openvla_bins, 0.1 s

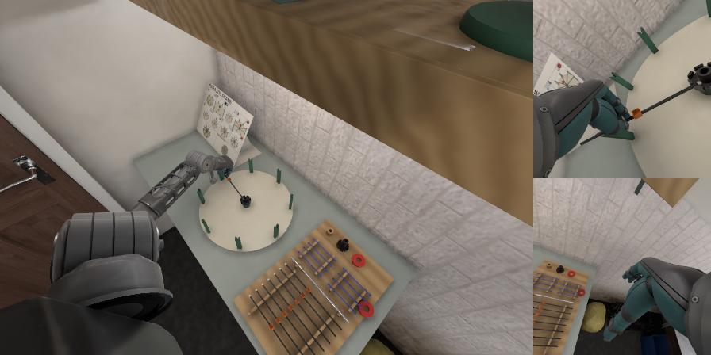R 204 246 238, 0 63 78, 92 -31 25, 96, tips 15 -12 123, 21 106 124, 4 106 125, -13 107 122. L -192 -16 995, -16 46 87, -72 55 -42, 0, tips 14 -38 125, 24 -52 126, 6 -54 126, -10 -43 56. Base. Camera 1641, 0 -63 -78

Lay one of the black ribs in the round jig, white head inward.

128 128 128 128 128 128 255 128 128 128 128 128 128 128 128 128 128 128 128 128 128 129 128 128 128 0 128 128 128 128 128 128 128 128 128 128 128 128 128 128 128
